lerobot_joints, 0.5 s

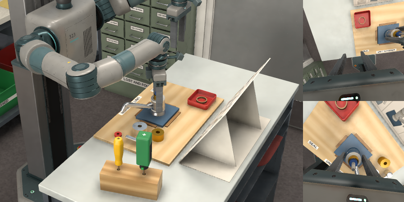R joints 102 28 -90 108 -80 91 -137, 554 -83 65, 2 1 -100, 60 -80 0, 68. L joints 119 38 -89 111 -62 99 -104, 500 168 210, 0 0 -100, 1 -100 0, 58. Torso joints 595. Camera 1344 -1508 1150, -42 72 -55, 86 51 1
{"right_j1.pos": 101.5, "right_j2.pos": 28.0, "right_j3.pos": -90.1, "right_j4.pos": 108.1, "right_j5.pos": -79.9, "right_j6.pos": 91.1, "right_j7.pos": -136.8, "right_grip.pos": 53, "left_j1.pos": 119.1, "left_j2.pos": 38.3, "left_j3.pos": -89.4, "left_j4.pos": 111.0, "left_j5.pos": -61.9, "left_j6.pos": 98.7, "left_j7.pos": -104.2, "left_grip.pos": 46, "t1.pos": 595.1}

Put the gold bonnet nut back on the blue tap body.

{"right_j1.pos": 108.1, "right_j2.pos": 26.6, "right_j3.pos": -86.2, "right_j4.pos": 102.9, "right_j5.pos": -72.0, "right_j6.pos": 97.5, "right_j7.pos": -139.1, "right_grip.pos": 53, "left_j1.pos": 119.1, "left_j2.pos": 38.3, "left_j3.pos": -89.4, "left_j4.pos": 110.9, "left_j5.pos": -61.9, "left_j6.pos": 98.7, "left_j7.pos": -104.2, "left_grip.pos": 46, "t1.pos": 595.1}
